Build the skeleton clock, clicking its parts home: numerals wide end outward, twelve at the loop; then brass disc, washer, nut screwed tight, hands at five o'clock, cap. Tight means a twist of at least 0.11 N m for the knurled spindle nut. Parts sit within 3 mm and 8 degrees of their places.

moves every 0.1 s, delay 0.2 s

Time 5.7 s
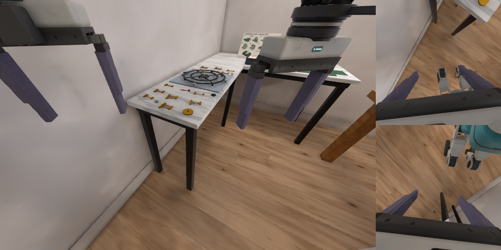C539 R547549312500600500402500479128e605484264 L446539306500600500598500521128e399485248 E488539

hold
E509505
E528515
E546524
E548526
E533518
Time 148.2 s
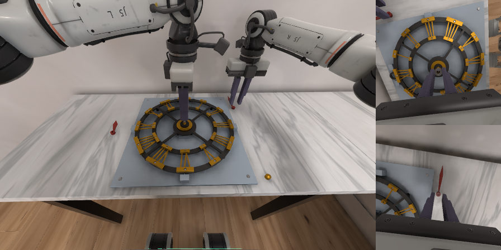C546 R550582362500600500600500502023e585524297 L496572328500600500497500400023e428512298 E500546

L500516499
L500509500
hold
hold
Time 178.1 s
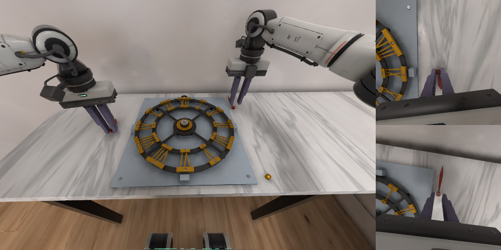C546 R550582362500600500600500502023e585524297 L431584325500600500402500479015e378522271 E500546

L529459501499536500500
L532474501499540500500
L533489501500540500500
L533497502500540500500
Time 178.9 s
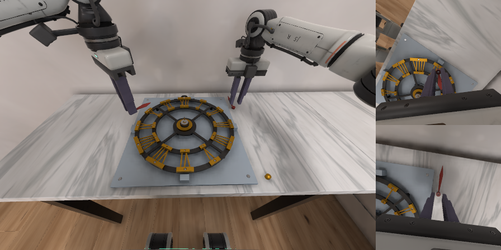C546 R550582362500600500600500502023e585524297 L458564327500600499443500582015e397512286 E500546

L533500502501540500500
L533501502501540500500
L533500502500541500500
L533500501500541499500
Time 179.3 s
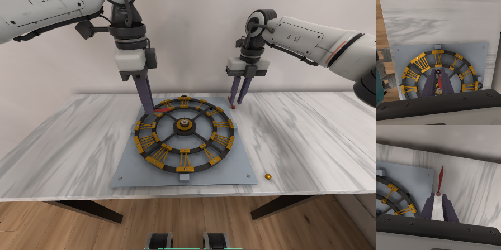C546 R550582362500600500600500502023e585523297 L473564327499600500502500600015e408512292 E500546

L533501501500541499500
L532504502500540500500
L531508501500538500500
L525510501500531500500
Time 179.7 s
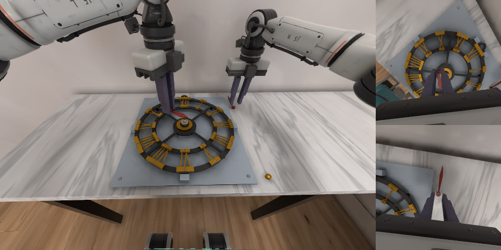C546 R550582362500600500600500502023e585523297 L486564328500600500554500584015e418513296 E500546

L518510501501523499500
L509507501501513499500
L503503500
hold
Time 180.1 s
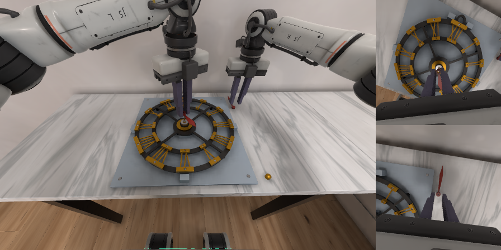C546 R550582362500600500600500502023e585523297 L495568328500600500585500553015e428517299 E500546

hold
hold
R500504500 L500501500
R500507500
R500511500 L500503500
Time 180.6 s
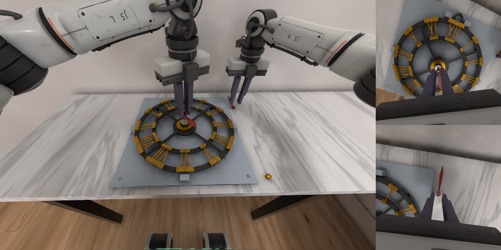C546 R550582362500600500600500502023e585523297 L496569328500600500585500553015e428517299 E500546

R500513500 L500505500
R500511500 L499508500499501500500
R500507500 L499512500
R500504500 L500513500500500500500
